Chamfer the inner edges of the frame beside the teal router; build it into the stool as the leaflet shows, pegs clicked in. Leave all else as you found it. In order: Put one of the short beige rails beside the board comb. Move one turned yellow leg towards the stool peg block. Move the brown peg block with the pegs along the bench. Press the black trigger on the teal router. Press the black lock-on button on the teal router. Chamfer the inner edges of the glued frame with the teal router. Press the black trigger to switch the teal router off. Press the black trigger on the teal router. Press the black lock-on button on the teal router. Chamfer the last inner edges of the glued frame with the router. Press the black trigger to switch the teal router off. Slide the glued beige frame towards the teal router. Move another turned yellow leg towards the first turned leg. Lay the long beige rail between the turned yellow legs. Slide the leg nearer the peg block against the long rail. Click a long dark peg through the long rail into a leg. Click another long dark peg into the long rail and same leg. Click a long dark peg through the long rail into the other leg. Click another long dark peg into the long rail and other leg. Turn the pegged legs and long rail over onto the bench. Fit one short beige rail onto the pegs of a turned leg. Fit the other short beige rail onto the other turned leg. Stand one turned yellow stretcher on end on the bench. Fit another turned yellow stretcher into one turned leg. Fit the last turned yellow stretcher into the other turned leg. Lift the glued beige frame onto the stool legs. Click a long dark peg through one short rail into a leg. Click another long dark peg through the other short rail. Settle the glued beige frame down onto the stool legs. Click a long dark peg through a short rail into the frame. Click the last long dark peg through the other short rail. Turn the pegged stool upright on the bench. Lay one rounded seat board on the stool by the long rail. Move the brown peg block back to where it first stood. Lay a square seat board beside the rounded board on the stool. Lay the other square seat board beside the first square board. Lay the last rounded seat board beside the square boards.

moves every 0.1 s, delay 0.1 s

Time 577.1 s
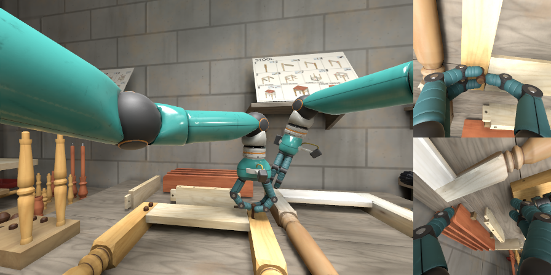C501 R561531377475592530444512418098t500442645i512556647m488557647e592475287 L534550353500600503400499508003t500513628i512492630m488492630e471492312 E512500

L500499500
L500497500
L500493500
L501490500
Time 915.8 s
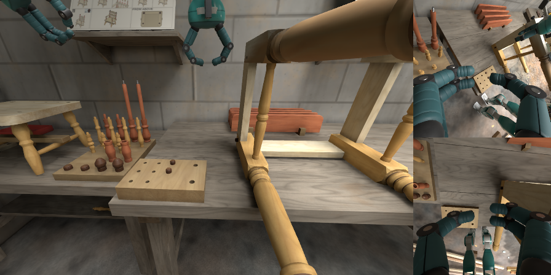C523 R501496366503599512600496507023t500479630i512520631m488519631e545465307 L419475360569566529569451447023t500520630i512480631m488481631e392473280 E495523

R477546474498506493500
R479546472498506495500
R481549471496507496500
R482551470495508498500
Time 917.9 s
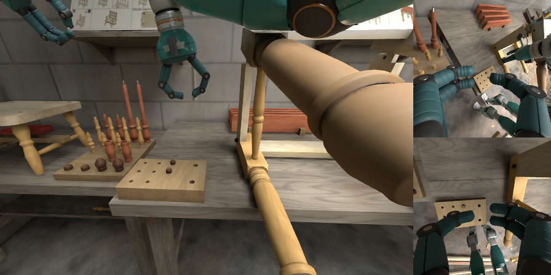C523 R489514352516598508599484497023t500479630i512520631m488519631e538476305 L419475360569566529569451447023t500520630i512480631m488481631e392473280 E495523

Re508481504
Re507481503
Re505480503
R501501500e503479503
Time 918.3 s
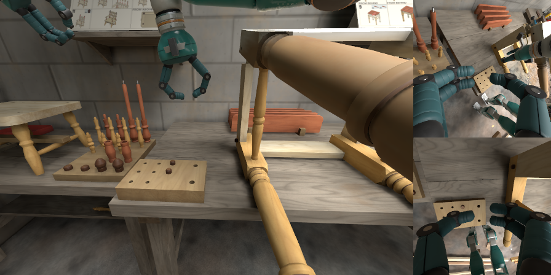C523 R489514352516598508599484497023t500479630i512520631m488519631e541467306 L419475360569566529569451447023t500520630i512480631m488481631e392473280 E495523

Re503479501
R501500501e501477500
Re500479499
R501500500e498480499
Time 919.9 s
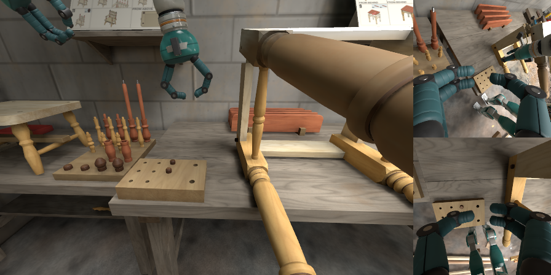C523 R489513352516598508599484497023t500479630i512520631m488519631e539442304 L419475360569566529569451447023t500520630i512480631m488481631e392473280 E495523

R500478500502500500500e505503500 L500477499e507480500
R500472500e502499497 L500472499501500500500e509472500
R499468500501500500500e498497494 L501468499e511467500
R499474500501500500500e495495491 L500474499e510469498
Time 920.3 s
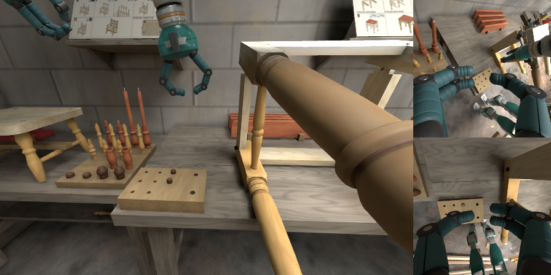C523 R489510351515598510599485497023t500479630i512520631m488519631e541451302 L419472359570565530569452446023t500520630i512480631m488481631e395473279 E495523

R499480500e492494489 L500479499e510471496
R499483500e489494486 L500484500500500501500e511471496
R499484499e484495482 L500486501e513468495
R499490499499500500500e476496476 L500492502499500500500e517463495
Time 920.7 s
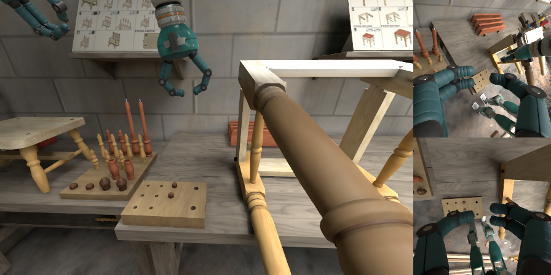C523 R490512350515598510599485497023t500479630i512520631m488519631e537459296 L419474357569566530569452446023t500520630i512480631m488481631e400470276 E495523

R500501499498500500500e468498472 L500502502498500500500e519463496
R500509499e477503482 L500509502498500500500e512481499
R500508500499500499500e493505496 L500508502e503498501
Re501503503 Le499505502
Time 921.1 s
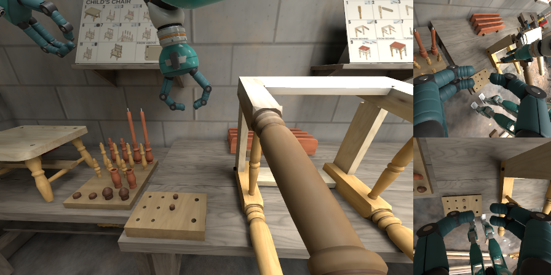C523 R490522349516598507599485497023t500479630i512520631m488519631e526467286 L419483357570566528568450447023t500520630i512480631m488481631e407465274 E495523

hold
hold
Lt500502502i500498502m500498502
R499500500 Lt500513510i500487511m500487511
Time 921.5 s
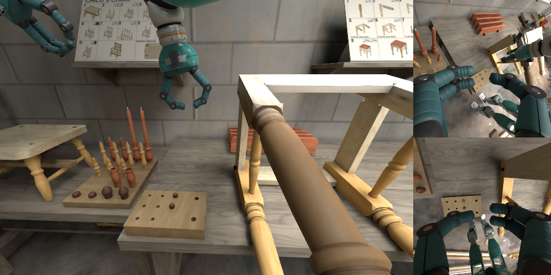C523 R490520350516598508599484497023t500479630i512520631m488519631e527466287 L419482357570566529569451447023t500520630i512480631m488480631e406465275 E495523

Lt500530517i500467517m500467517
Lt500544514i500458514m500458514
Lt500542506i500463506m500463506
Lt500526499i500479500m500479500
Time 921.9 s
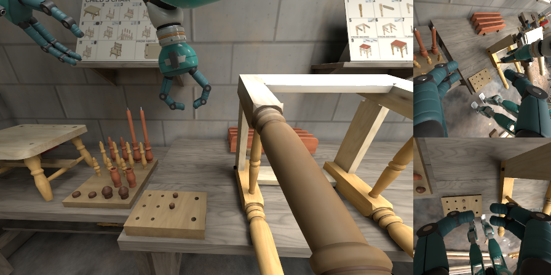C523 R490520350516598508599484497023t500479630i512520631m488519631e526466286 L419482357570566528569451447095t500556648i512444649m488444649e406465275 E495523

Lt500512498i500487498m500487498
Lt500504498
Li500496499
Rt500498502i500502502m500502502
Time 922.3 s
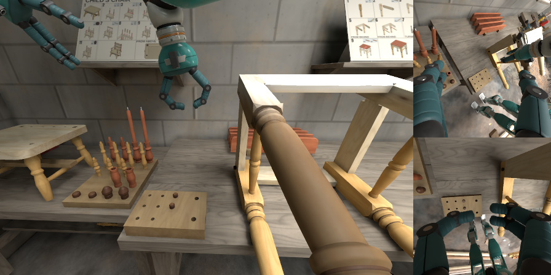C523 R490520350516598508599484497023t500479630i512520631m488519631e526466286 L419482357570566528569451447126t500575646i512426647m488427647e406465275 E495523

Rt500487511i500513511m500513511
Rt500468517i500533517m500533517
Rt500455514i500542514m500542514
Rt500463506i500537506m500537506
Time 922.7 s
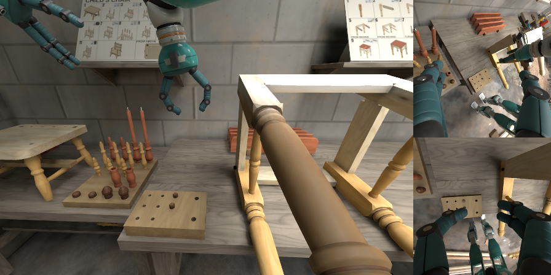C523 R490520350516598508599484497065t500459645i512541646m488541646e526466286 L419482357570566529569451447126t500575645i512426647m488426647e406465275 E495523

Rt500477500i500521500m500521500
Rt500488498i500512498m500513498
Rt500494498i500506498
L500500500
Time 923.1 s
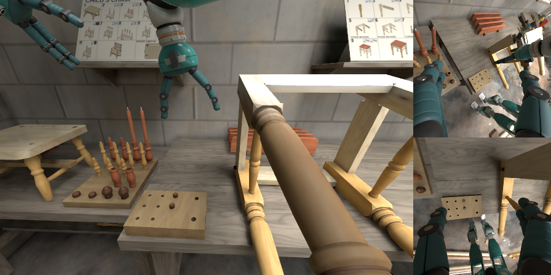C523 R490520350516598508599484497126t500426647i512571648m488571648e526466286 L419482357570566529569451447126t500576645i512426647m488426647e406465275 E495523

R499497500500496502500t500508499i500493499m500492499 L500501500502501502500t500490501i500508500m500508500
R495493501500489504500t500512500i500488500m500489500 L501502501504504507500t500487501i500512500m500512500
R493489503500482506500t500511499i500489499m500490499 L503503502507507511500t500488500i500511499
R491484503500477509500t500509499i500489499m500490499 L505503503510509514500t500492499i500510499m500510499
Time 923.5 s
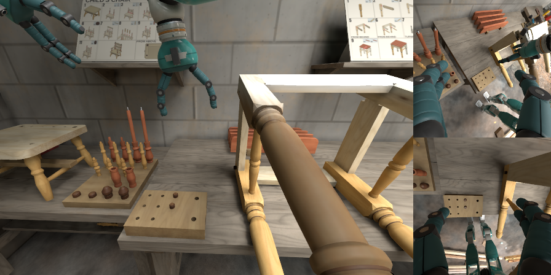C523 R488518350511599510599488509112t500435646i512564647m488564647e530467288 L419483358566570529570458442112t500565646i512436647m488436647e406466275 E495523

R491481504501474510500t500507500i500489500m500490500 L505505503511510516500t500494499i500511499m500510499
R493478505503473509500t500506500i500487500m500488500 L507504502511511517500t500495500i500512500m500511500
R497477504505473508500t500506500i500494500m500489500 L508504501511513516500t500494500i500511500m500511500
R501476504506473508500t500507500i500495500m500496500 L510504501510514516500t500493500i500506500m500505500
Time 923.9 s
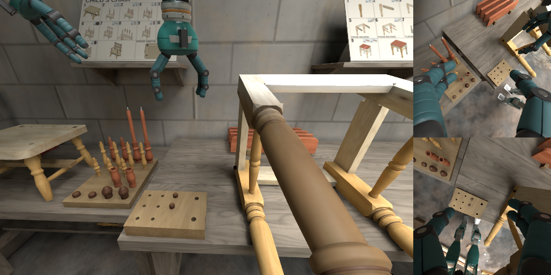C523 R484508352492599515589500546091t500443646i512550646m488552647e539465291 L422485359552579531566486426092t500557646i512449646m488448647e407470275 E495523

R505474504508473507500t500507500i500497500m500496500 L512504500510514515500t500492500i500504500m500505500
R508473503510473506500t500499500i500496500m500497500 L513505500510514515500t500499500m500501500
R512475503511474504500t500509501i500488500m500488500 L514505499509514515500t500495501i500508500m500508500
R515475503512475503500t500503500i500499500m500499500e535497501 L515504498508515515500t500499500i500501500m500501500
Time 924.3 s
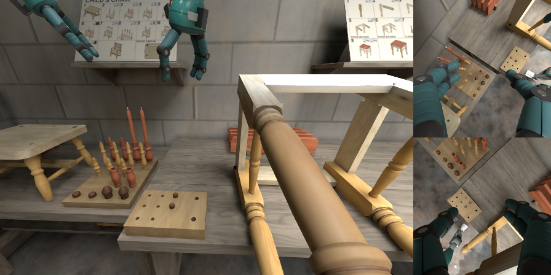C523 R487496354475594523562497578081t500448646i512546646m488546647e553465294 L427487359540585534548513413081t500551646i512454646m488453647e407474275 E495523

R518476501514475502500t500505500i500498500m500498500e537497500 L516504497508516514500t500496500i500502500m500503500
R521477501515476500500t500500499i500505500m500505500 L517505496508516514500i500497500m500498500
R524479500516477498500 L517506495507517514500
R527482499517478496500 L518505495507517513500
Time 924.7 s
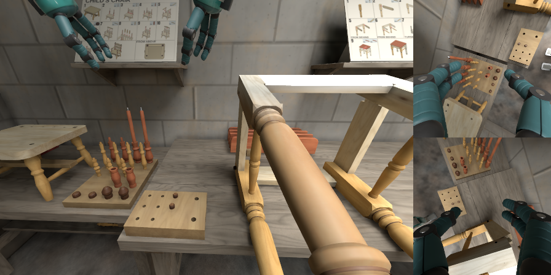C523 R495485355463587533530477593074t500453646i512544646m488544647e569464294 L434490358528589537521532407075t500548646i512456646m488456647e407478275 E495523

R529483498518478494500 L519505494507517513500
R530486496518479492500 L520505493507517513500
R531488494518480491500 L520505492506518513500
R532491494518481489500 L520506492506518513500
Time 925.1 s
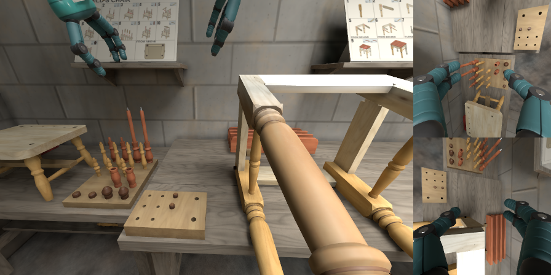C523 R508478353459579545497449586076t500453645i512546646m488546647e585465291 L442492355520589540488543410076t500548646i512455646m488455647e408481274 E495523

R532495493517482487500 L520505491506518513500
R531497491517482485500 L520505490505519512500
R531499489516483484500 L519504490505519512500
R531502489515484482500 L519504489505518512500
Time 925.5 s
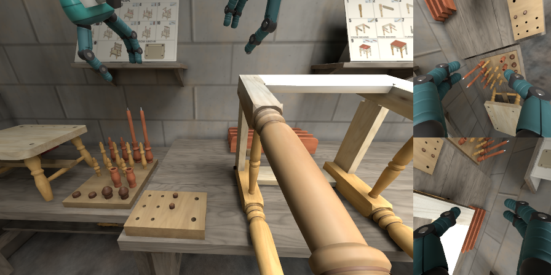C523 R522476350461573556463432563076t500453645i512546646m488546647e601465284 L451494351514589543455544422076t500548646i512455646m488455647e408483274 E495523

R531504488514484481500 L519503488504518513500
R530507486513485480500 L518502488504518513500
R529509486512485479500 L517500489505518512500
R527511485511485478500 L515499489504519513500
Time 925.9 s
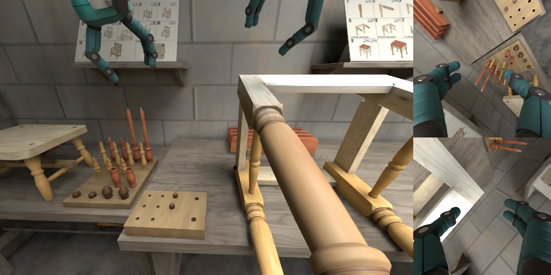C523 R536478344469570564431437535076t500453645i512546646m488546647e614464275 L459495346509588546428538442076t500548646i512455646m488455647e409483274 E495523

R526512484510486477500 L514497489504519513500
R526513483509486477500 L513494490504518513500
R523513484507487479500e517490478 L510493492504515512500
R518511487504490483500 L507492494503512510500
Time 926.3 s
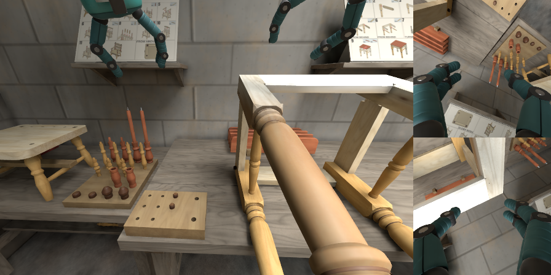C523 R548483337479568570408462509076t500453645i512546646m488546647e624462265 L465493341504586551408524467076t500548646i512455646m488455647e409481275 E495523

R511507492503494489500 L504494496502508507500
L501498499
R501500500500500499500
R500499500
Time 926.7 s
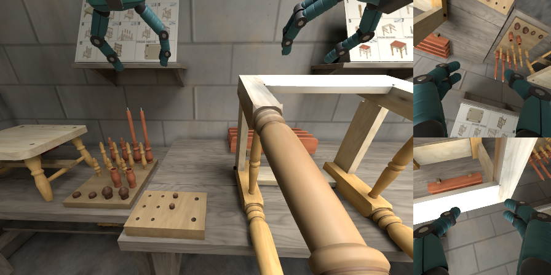C523 R552486334483568571403475501076t500453645i512546646m488546647e628459260 L467492340502585553404516477076t500548646i512455646m488455647e410478276 E495523

hold
B499499500
B498495500
B496490499
B494484498
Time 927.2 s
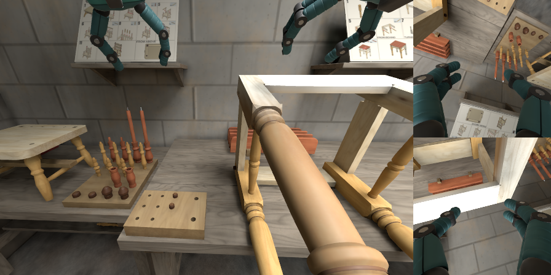C523 R552486334483568571403475501076t500453645i512546646m488546647e628459260 L467492340502585552404517477076t500548646i512455646m488455647e410478276 E495523

B491479498
B489475498
B488471498
B487469498
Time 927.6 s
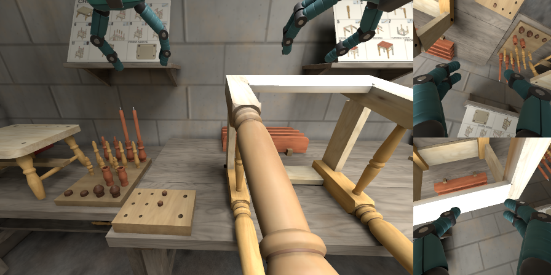C523 R552486334483568571403475501076t500453645i512546646m488546647e628459260 L467492340502585552404517477076t500548646i512455646m488455647e410478275 E495523

B486467497
B486465497
B486464497
B486465497
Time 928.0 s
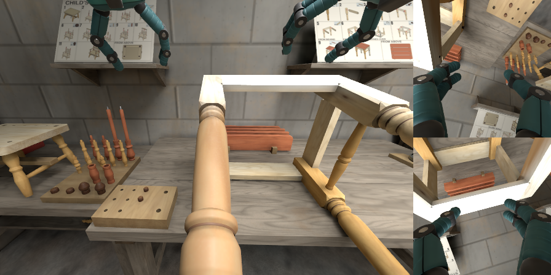C523 R552486334483568571403475501076t500453645i512546646m488546647e628459260 L467492340502585552404517477076t500548646i512455646m488455647e410478276 E495523

B486466497
B487469497
B488471498
B489475498
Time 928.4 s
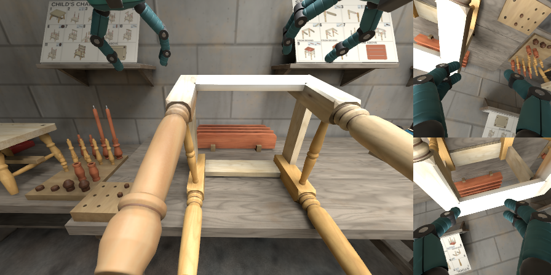C523 R552486334483568571403475501076t500453645i512546646m488546647e627459260 L467491340502585552404517477076t500548646i512455646m488455647e410478276 E495523

B491478498
B493483498
B495489499
B497494500
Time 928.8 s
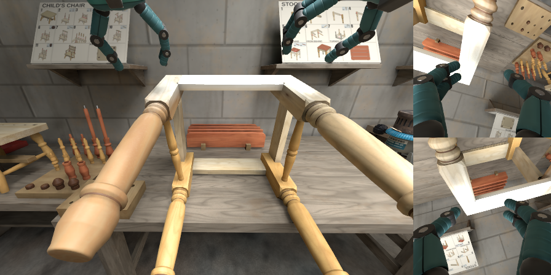C523 R552486334483568571403475501076t500453645i512546646m488546647e627459260 L467491340502585553404516477076t500548646i512455646m488455647e410478276 E495523

hold
hold
hold
hold
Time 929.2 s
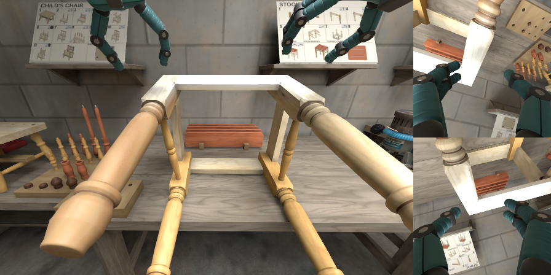C523 R552486334483568571403475501076t500453645i512546646m488546647e628459260 L467491340502585552404517477076t500548646i512455646m488455647e410478276 E495523

hold
R511511495494501493500 L509504492501508505500e497492499
R520521491488502485500 L517509484503515511500e496490500
R517525489487500485500 L516511482504517513500e498494500
